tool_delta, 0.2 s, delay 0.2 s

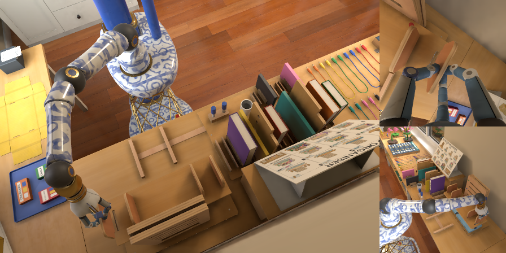R -385 893 83, 13 92 -37, -91 -4 -41, 4, tips 0 -15 145, 6 4 143, -6 4 143. Base. Camera 1129, -8 90 42, 100 9 0

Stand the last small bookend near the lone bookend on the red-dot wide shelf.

R495497507500500500503t500525484i495483492m505484493 B500500500
